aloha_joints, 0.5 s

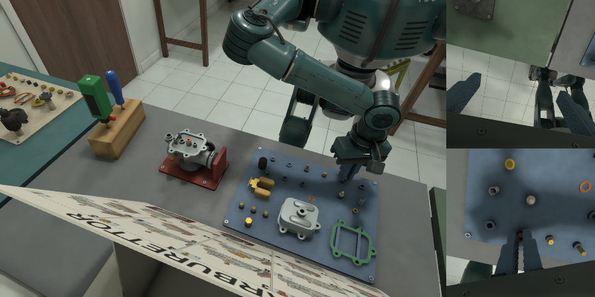R joints 92 10 -108 102 -92 72 -114, 365 25 28, 0 1 -100, 45 -89 -1, 9. L joints 141 77 -110 114 -67 113 -140, 331 366 308, 0 0 -100, 0 -100 0, 110. Torso joints 358. Base. Camera 861 -113 563, -63 -25 -73, -37 93 0
[2.466, 1.346, -1.913, 1.992, -1.161, 1.973, -2.444, 1.00, 1.598, 0.170, -1.889, 1.786, -1.611, 1.250, -1.988, 0.08, 0.358, 0.000, 0.000, 0.000]

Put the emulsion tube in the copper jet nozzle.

[2.466, 1.346, -1.913, 1.992, -1.161, 1.973, -2.443, 1.00, 1.651, 0.203, -1.843, 1.821, -1.555, 1.294, -1.996, 0.00, 0.358, 0.000, 0.000, 0.000]
